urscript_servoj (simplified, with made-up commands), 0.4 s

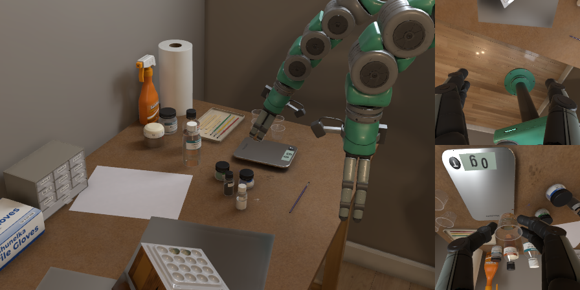R joints 33 12 3 25 -11 8 -82, 592 -608 857, 31 -23 -92, 60 80 0, 32, tips 0 -25 145, 12 24 147, -12 25 147. L joints -24 13 0 13 0 31 87, 629 -47 1040, 0 0 -100, -45 -89 0, 126, tips 0 75 145, 12 -74 147, -12 -74 147. Camera 1095 681 1604, -24 -83 -50, -96 27 2
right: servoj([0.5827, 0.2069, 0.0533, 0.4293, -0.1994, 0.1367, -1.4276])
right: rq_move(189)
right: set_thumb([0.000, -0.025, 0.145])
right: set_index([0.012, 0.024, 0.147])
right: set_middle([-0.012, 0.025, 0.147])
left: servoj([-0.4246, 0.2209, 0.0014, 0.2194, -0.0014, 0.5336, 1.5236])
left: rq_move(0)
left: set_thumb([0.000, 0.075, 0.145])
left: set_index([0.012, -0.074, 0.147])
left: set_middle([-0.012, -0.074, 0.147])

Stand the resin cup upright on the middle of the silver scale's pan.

right: servoj([0.6528, 0.2268, 0.0516, 0.4336, -0.2212, 0.1107, -1.4168])
right: rq_move(219)
right: set_thumb([0.000, -0.020, 0.144])
right: set_index([0.012, 0.021, 0.145])
right: set_middle([-0.012, 0.020, 0.146])
